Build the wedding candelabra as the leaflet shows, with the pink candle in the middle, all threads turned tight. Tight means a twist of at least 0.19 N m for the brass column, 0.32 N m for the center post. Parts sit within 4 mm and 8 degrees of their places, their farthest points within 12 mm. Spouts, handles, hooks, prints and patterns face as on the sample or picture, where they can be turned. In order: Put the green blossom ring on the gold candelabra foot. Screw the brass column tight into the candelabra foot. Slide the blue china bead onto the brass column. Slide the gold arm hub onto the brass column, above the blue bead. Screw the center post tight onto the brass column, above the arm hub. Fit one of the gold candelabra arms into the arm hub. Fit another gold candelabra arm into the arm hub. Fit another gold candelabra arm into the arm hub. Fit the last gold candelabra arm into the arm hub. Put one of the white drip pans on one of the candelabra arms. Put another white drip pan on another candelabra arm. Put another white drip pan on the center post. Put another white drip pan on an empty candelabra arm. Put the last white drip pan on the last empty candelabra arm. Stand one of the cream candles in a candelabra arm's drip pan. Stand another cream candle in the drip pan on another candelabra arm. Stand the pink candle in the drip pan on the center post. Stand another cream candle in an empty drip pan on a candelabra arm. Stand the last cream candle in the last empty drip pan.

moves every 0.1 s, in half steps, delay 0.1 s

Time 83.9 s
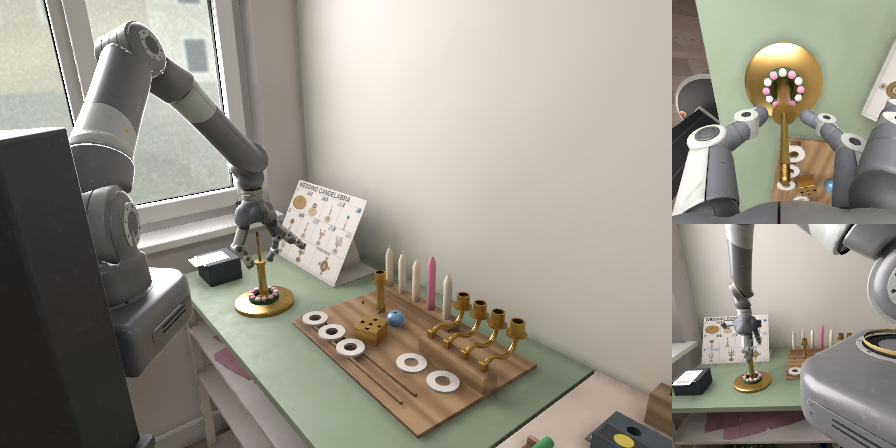C519 R438625546500600500573500568041t500467676i530624658m500531678r470625657e399490483

R500498500500392500500
R502500499500394500500
R502500499500394500500
R500500500500392500500
R500500500498392501500e536498493
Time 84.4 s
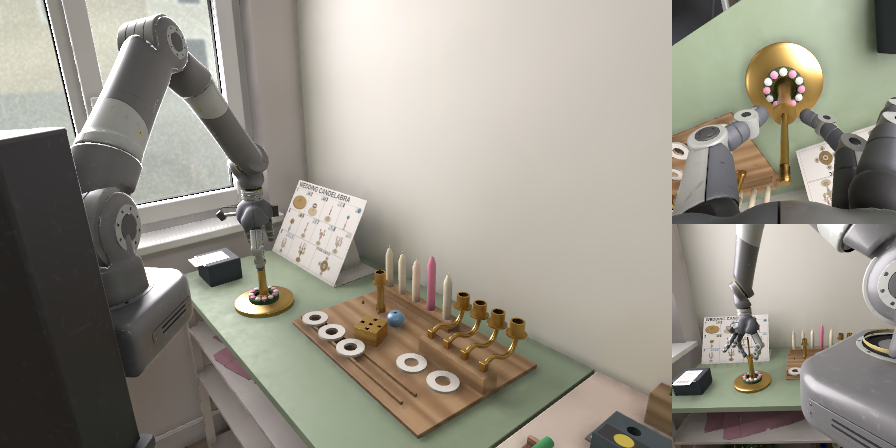C519 R438625546500600500478500597041t500467676i530624658m500531678r470625657e412487480

R500500500498392501500
R500500500500394500500
R502500499500394500500t500504500m500496500
R500500500500392500500t500505500
R500500500500400500500t500505500m500496500
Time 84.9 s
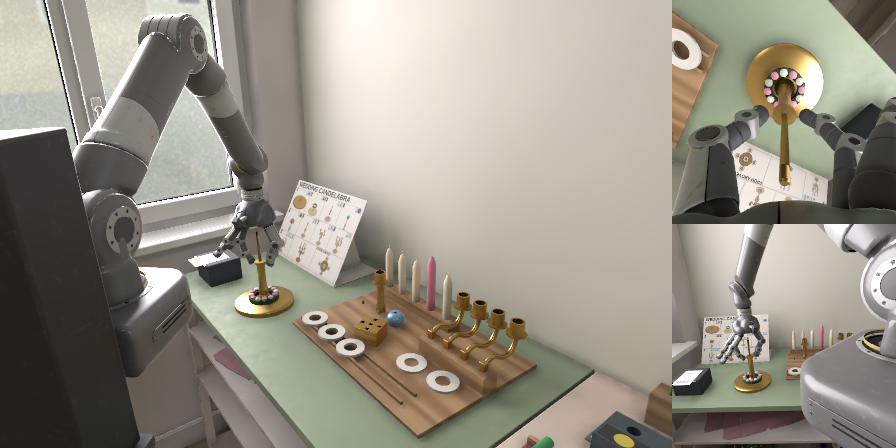C519 R438625546500600500405500530038t500469676i530624658m500530678r470624657e422486478

R500500500500442500500t500505500m500496500
R500500500500492500500t500505500m500496500
R500500500500548500500t500501500m500500501
R500500500500590500500t500504499i500500499m500494498r500499501
R497500500500606500500t500508497i500496503m500486495r500495504
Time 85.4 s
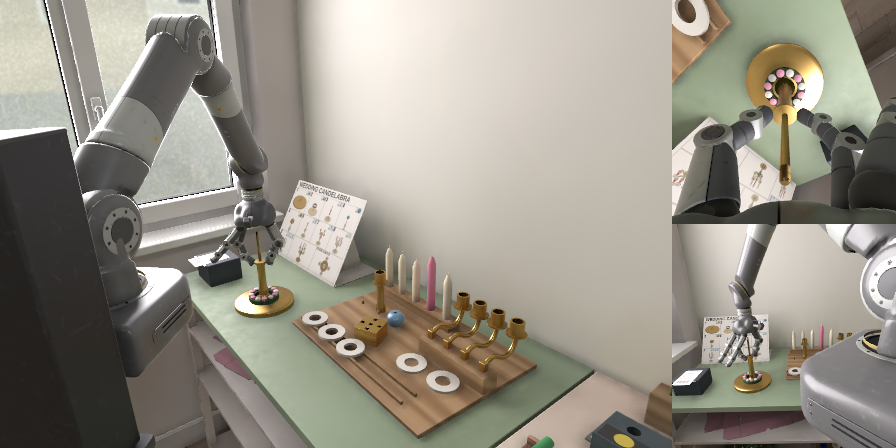C519 R438625546500600500402500519031t500473676i530623658m500527679r470624657e426486477

R500500500501608502500t500512496i500493506m500480493r500491507e457500511
R500500500501610502500i500493505m500482494r500492506
R500498500500608500500t500512496i500494504m500482494r500492506
R500498500500608500500i500495503r500492505
R500500500500608500500i500492505r500492505
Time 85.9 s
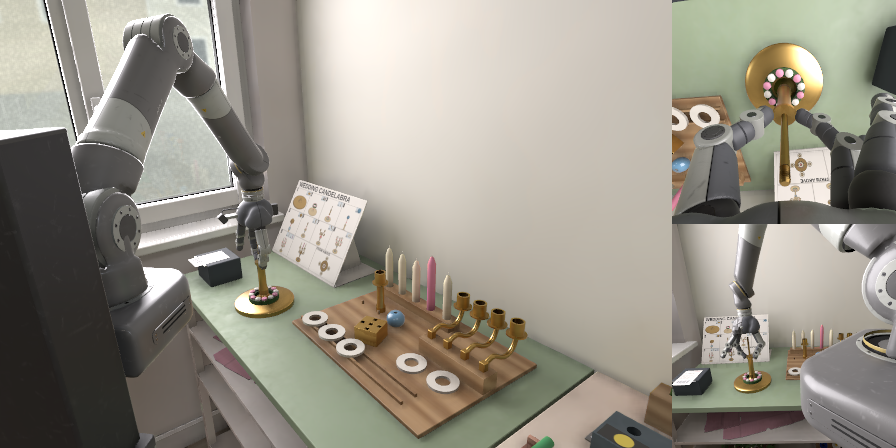C519 R438625546500600500467500594027t500474676i530611668m500524677r470613666e415487480

R500500500500606500500i500492505r500492505
R500498500500608500500i500492505r500492505
R502498499500608500500i500494503r500492505
R502500499500608500500r500492504
R502500499500608500500i500497501
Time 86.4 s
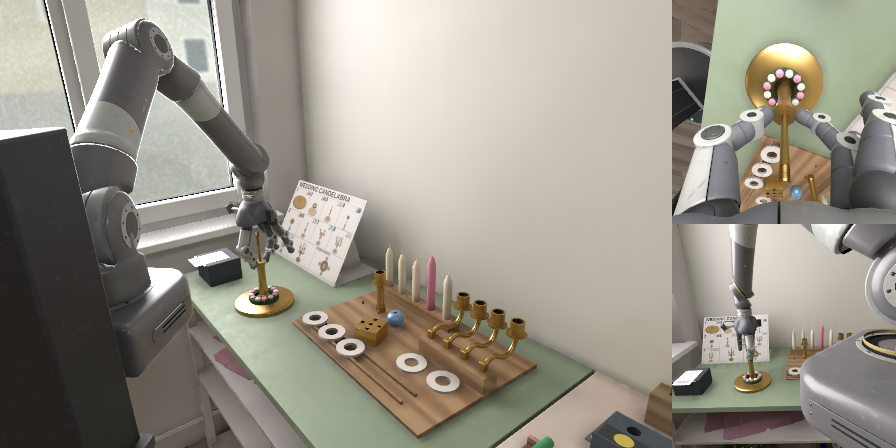C519 R437625546500600500565500576027t500474675i530601674m500525677r470601674e404489482

R502498499499606498500i500496502r500496502
R502500499499606498500e447522512
R502500499500608500500i500496501r500498501
R502500499500608500500
R502500499500608500500
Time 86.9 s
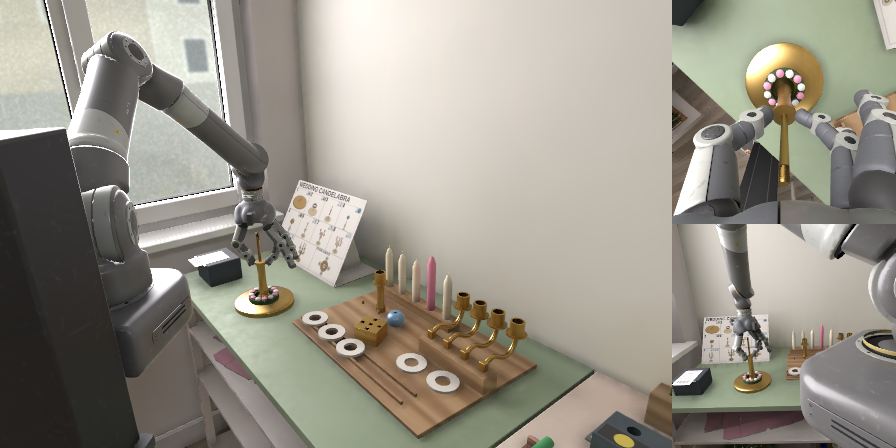C519 R437625547499600500599501483027t500474675i530595676m500524677r470596676e391494485

R500500497499608498500
R500500497499608498500
R500500497500606500500
R500500497500606500500
R500500497499608498500
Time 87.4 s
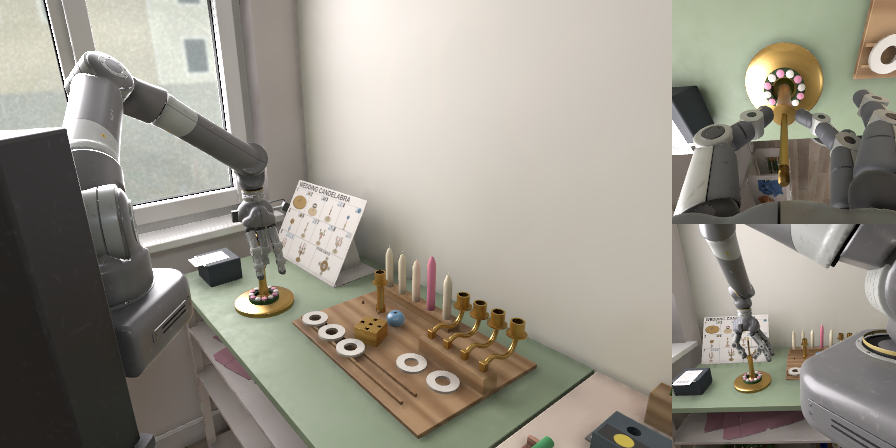C519 R438625547499600500536501407027t500474676i530594676m500524677r470595676e379502488

R500500497499608498500
R500500497500608500500e455550509
R500500497500608500500
R500500497500608500500
R500500497500600500500
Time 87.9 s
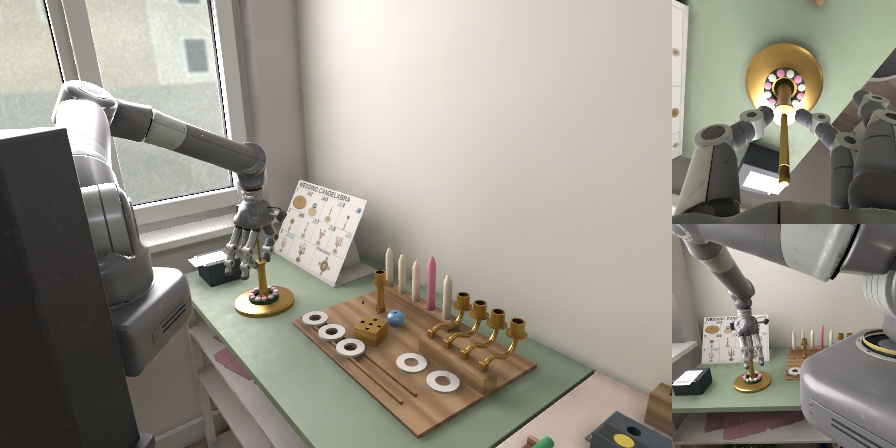C519 R438625547500600500438500422027t500474676i530594676m500524677r470595676e367515491

R502500499500562500500
R498500501
R498500501498504501500
hold
R500500500500500500500
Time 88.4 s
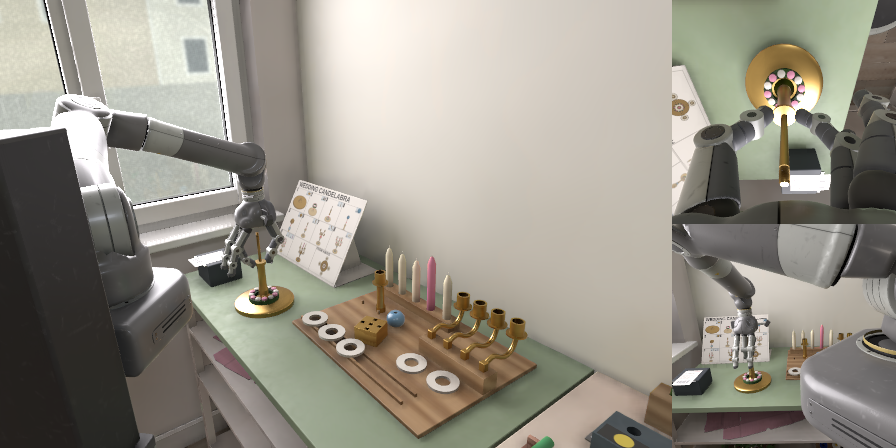C519 R438625546500600500413500451027t500474675i530594676m500524677r470595676e363521492

hold
Rt500509497m500486496
R500500500500502500500t500503499m500495499
R500500500500506500500t500499500m500501500
R500500500500502500500t500498500m500502500
R500500500500490500500t500497500m500503500
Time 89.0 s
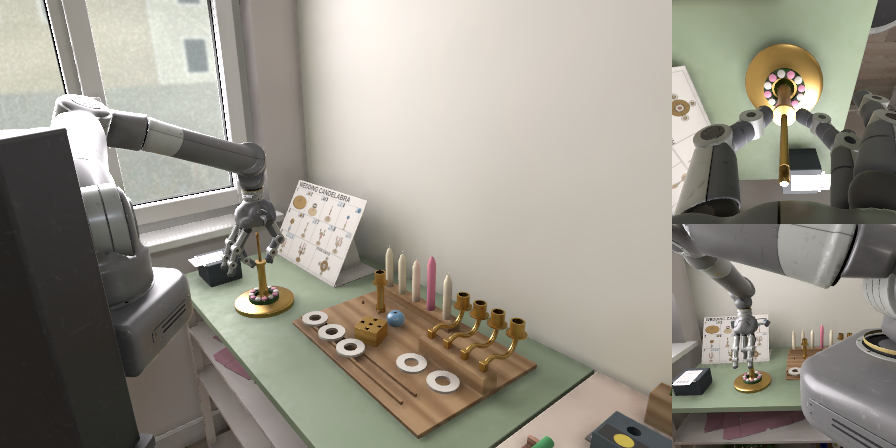C519 R438625546500600500412500452029t500473676i530594676m500526678r470595676e363522492

R500500500500452500500t500496500m500504500
R500500500500414500500t500496500i500502499m500503500r500502499
R500500500500398500500i500510495r500510495
R500500500500396500500t500498500i500516492m500501500r500517491
R499500498500396500500i500521488r500518489
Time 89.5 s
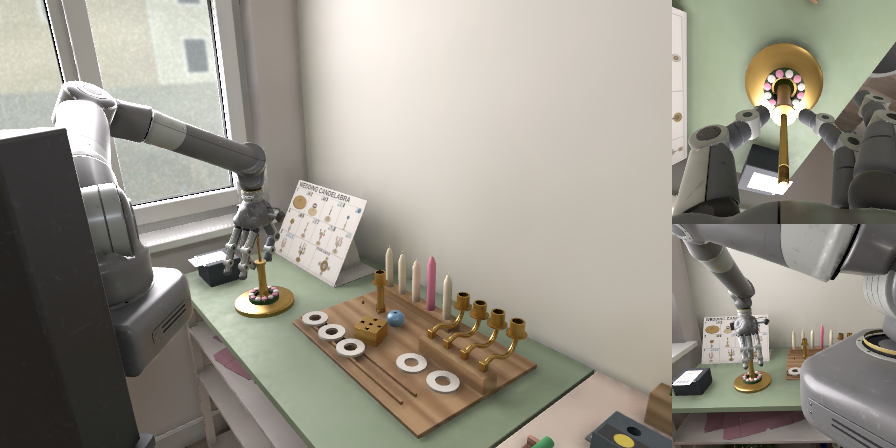C519 R438625547500600500451500413038t500469676i530597674m500530678r470598675e368514491

R502498499500396500500t500499500i500518488m500501500r500515490
R500498500500396500500i500512491r500512491
R500498500500398500500i500507494r500509493
R500500500500398500500i500504496
R500500500500396500500r500503497e538472492
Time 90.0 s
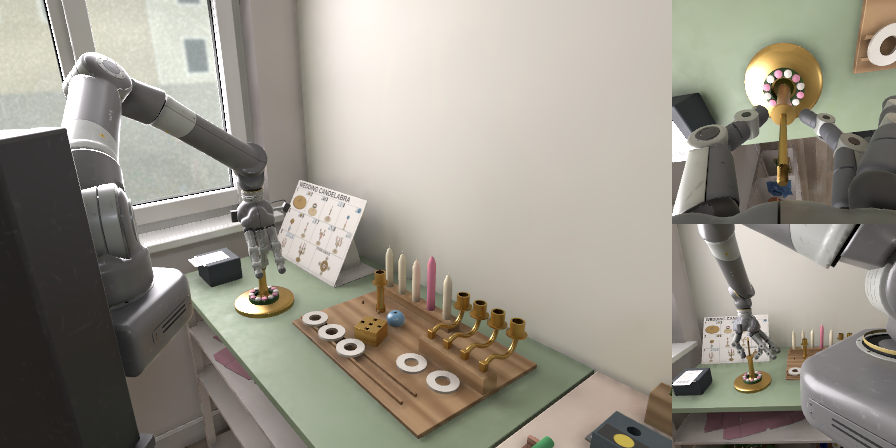C519 R438625546500600500547500412040t500467676i530622659m500531678r470622660e379502488

R500500500500396500500r500503497
R499500498500398500500i500501499
R500498500500398500500r500504496
R500498500498396501500
R500500500498396501500
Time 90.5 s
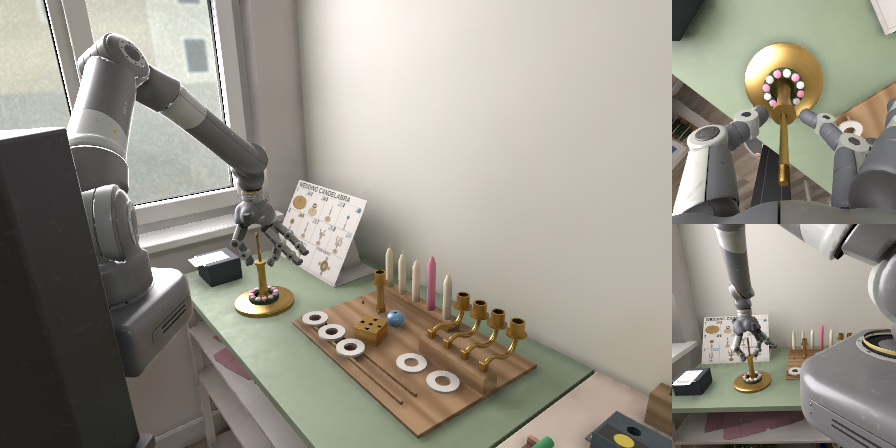C519 R438625546500600500600500492040t500467676i530624657m500531678r470622660e390494485

R500500500500396500500
R502500499500398500500
R502498499500398500500
R500500500500398500500
R500500500500398500500
